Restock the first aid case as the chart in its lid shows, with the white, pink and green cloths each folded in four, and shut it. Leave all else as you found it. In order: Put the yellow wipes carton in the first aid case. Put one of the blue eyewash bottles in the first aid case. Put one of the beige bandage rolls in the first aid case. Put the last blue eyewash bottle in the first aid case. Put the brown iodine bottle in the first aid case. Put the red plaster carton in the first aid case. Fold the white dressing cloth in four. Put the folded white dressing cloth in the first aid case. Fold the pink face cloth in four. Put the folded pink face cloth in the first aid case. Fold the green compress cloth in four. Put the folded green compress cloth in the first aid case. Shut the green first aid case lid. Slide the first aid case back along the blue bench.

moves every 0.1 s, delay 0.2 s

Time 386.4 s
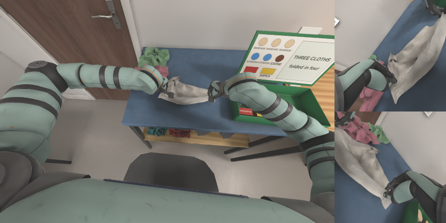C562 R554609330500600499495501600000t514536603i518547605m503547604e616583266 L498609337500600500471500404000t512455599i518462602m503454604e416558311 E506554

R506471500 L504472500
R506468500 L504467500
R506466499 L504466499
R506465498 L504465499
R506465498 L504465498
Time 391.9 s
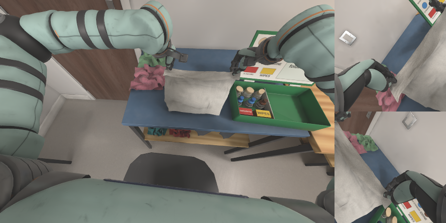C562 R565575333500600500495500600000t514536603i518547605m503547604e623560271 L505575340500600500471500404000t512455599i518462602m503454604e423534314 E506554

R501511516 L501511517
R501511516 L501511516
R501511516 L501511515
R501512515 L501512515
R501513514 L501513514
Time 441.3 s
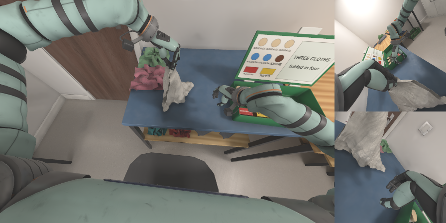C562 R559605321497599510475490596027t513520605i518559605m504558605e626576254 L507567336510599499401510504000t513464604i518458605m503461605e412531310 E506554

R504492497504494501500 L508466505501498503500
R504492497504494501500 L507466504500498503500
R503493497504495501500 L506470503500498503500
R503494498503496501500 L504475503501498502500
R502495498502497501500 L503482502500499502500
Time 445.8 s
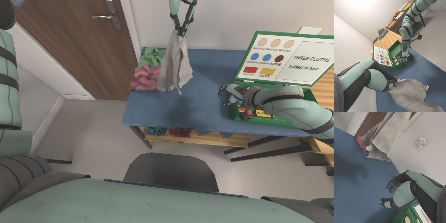C562 R562600320492598519463480591027t513520605i518559605m504558605e632570244 L513542340501600500400501498000t513464604i518458606m503461605e425514310 E506554

hold
hold
hold
Rm500501500
R498498501500501502500e498506501 L499498499500499501500
R497497502498502505500i500501500e497507503 L499497500500497501500
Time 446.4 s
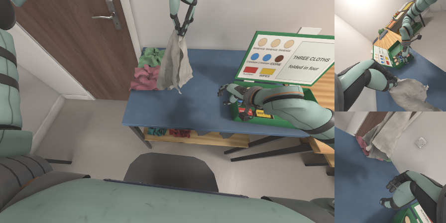C562 R562600320492598519463480591027t513520605i518559605m504558605e632570244 L513542340501600500400501498000t513464604i518458606m503461605e425514310 E506554

R496496503497503507500 L499497501500496500500
R495496505496505509500t500499500m500501500 L500496501500494500500
R494496506496506510500i500501500 L500496501500493500500
R493495506496505511500t500498500i500501500m500502500 L500496502500493500500
R493495506495505511500i500501500m500501500 L500495502501493500500
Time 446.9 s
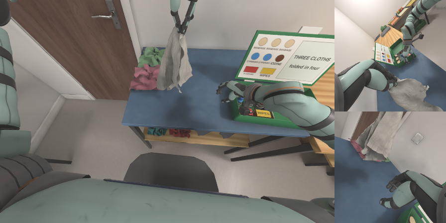C562 R560598322481597514471480594028t513519605i518560605m504560605e631572245 L513541341500600500400500490000t513464604i518458606m503461605e426512310 E506554

R493496506495506511500t500498500i500502500m500501500 L500495502501493500500
R493496506495506511500m500501500 L500496502500493500500
R493496507495506511500m500502500 L500496502500493500500
R492496507496506511500t500499500i500501500 L500496501500493500500e502492497
R492497507496506511500m500501500 L500496501500492500500
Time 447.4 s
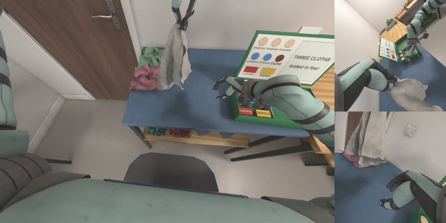C562 R556597326462592509485485598032t513517605i518562605m504561605e629575248 L514540343500600500403500477000t513464604i518458606m503461605e426510309 E506554

R492497506497507511500 L500495501500492500500
R492497506498507511500 L501496502500493500500
R492497507498507511500 L501496502501494500500
R492498507499507511500 L500496502501493500500
R491498507500507512500 L500496501500493500500
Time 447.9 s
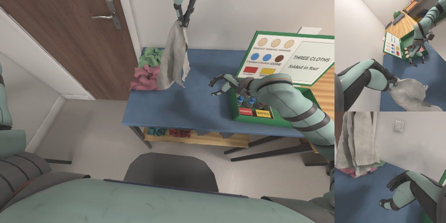C562 R551596330444582509500490599034t513517605i518562605m504563605e626581250 L515539344499600500407499464000t513464604i518458606m503461605e427506307 E506554

R490497507499507512500 L500496501500493500500
R491498507499507511500 L500496502500493499500
R491498507499508511500 L500496502500493499500
R490498507499508511500 L500496502501493500500
R490498507500507511500 L501496501501494500500
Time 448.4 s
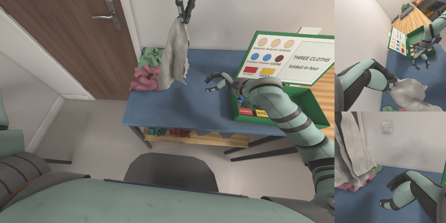C562 R547595335429569516516494599034t513517605i518562605m504563605e620589251 L515537346500600499412500452000t513464604i518458606m503461605e428503306 E506554

R491498506500506510500 L501497500500495500500
R493499505500505508500 L500497500500495500500
R494499503500504506500 L500497500500496500500
R496498502499503504500 L500498500500498500500
hold
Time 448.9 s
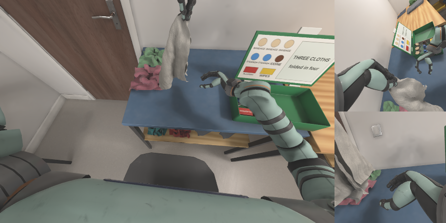C562 R542594339420555524528499596034t513517605i518562605m504563605e612598250 L516536347500600500418500443000t514464604i518458606m503461605e429501305 E506554

hold
R499499499
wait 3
R498498499501500501500
R498498499502500503500
R497499499502501504500
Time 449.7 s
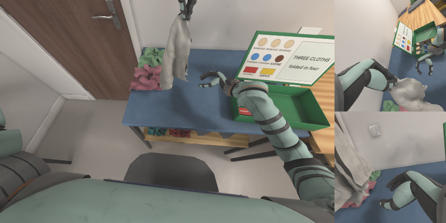C562 R541594340419553525530500596034t513517605i518562605m504563605e610600251 L516536347500600500419500442000t514464604i518458606m503461605e430500305 E506554

R496499499502501505500i500499500m500499500
R494498499502501506500
R491498499502501506500t500502500
R490498500502501507500t500501500
R489499500502501507500t500501500i500499500
